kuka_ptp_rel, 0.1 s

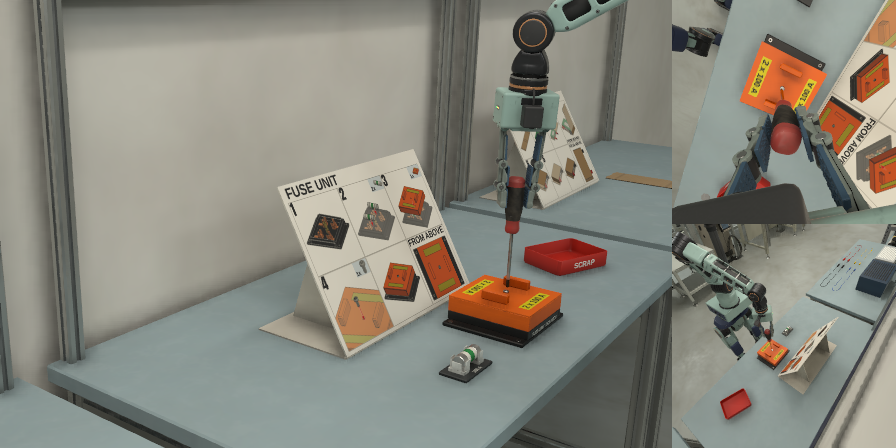R joints 64 28 67 114 -33 56 -111, 451 -69 239, 4 -1 -100, 76 65 2, 32. Torso joints 443. Base. Camera -148 1289 610, 56 -78 -29, -81 -59 2

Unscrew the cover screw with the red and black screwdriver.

PTP_REL {A1 -2.63, A2 -1.64, A3 -3.40, A4 -0.17, A5 2.15, A6 -0.42, A7 10.82}
GRIP(0.0)
